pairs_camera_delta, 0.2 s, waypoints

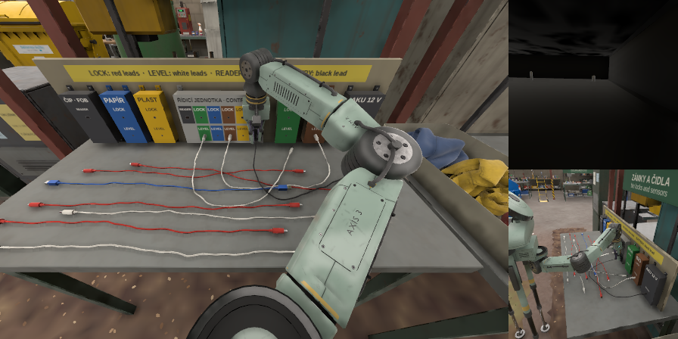R 6 -125 642, 0 60 80, 100 -1 1, 12. Base. Head 0 42. Camera 408, 0 -74 -67

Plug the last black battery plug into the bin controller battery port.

position x=+0 y=+1 z=+0 rotation rx=+1.1 ry=+0.0 rz=+0.1 grip=+10 | base forward=+0 left=+0 turn_left=+0.0
